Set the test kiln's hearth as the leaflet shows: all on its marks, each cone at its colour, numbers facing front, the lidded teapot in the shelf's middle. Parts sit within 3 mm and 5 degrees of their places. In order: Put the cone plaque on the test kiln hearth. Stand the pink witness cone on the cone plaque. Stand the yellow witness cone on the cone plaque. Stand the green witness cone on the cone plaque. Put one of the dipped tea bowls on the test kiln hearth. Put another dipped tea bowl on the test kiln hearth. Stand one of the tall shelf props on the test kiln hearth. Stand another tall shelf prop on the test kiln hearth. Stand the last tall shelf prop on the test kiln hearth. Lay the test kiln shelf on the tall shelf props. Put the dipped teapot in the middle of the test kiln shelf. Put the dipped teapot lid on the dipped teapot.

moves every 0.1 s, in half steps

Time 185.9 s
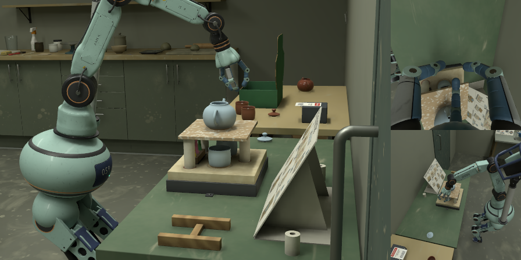C514 R538580752534594507570480431031t500471645i518510644m482511644e434490734

R555540603504480500500i505503502m495503502
R556544601504482500500
R556548601503482499500
R554554600503484499500
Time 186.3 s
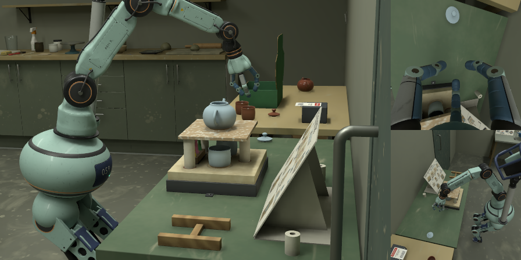C514 R548588772532594512578481440043t500470647i525515647m475515647e449500742

R553558597503486499500
R550562594504488497500
R550568591502488496500
R548578586501488498500
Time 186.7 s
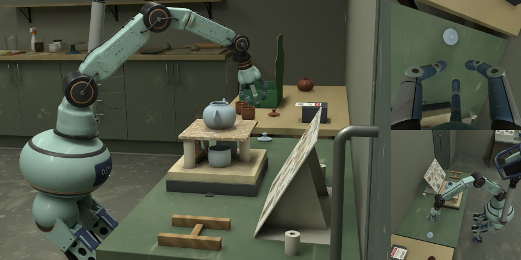C514 R560603795531594517584482448044t500470647i526515647m474515647e462514752

R544584577503490499500
R537588564503494499500
R529586549501496498500
R520580535500496500500
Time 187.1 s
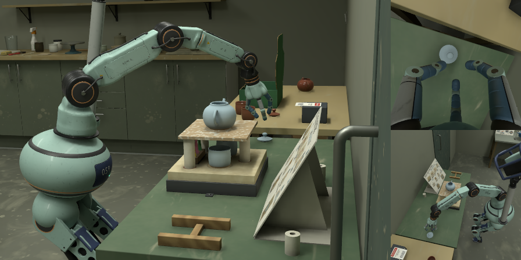C514 R566622809529594519586483452044t500470647i526515647m474515647e472533762

R513566523
R506546510500500500500
R504528502
R502514501500500500500
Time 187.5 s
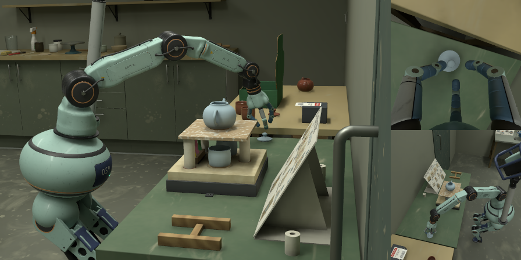C514 R568630811529594518587483453044t500470647i526515647m474515647e475541764

R500506500
hold
hold
R502508501t500506500i495497500m505497500
R502518505
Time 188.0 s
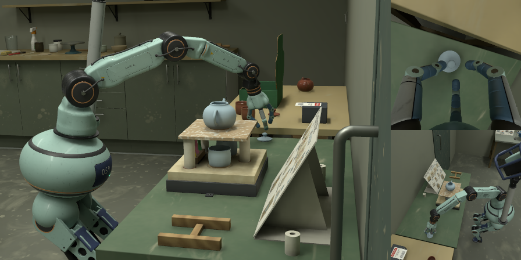C514 R568631811529594518587483453042t500472647i525514647m475515647e476543765

R501526507t500502499i498499499m502499499
R502532505t500507497i491495496m509495496
R501532503t500501500i499500500m501499500
R502528501i500500501
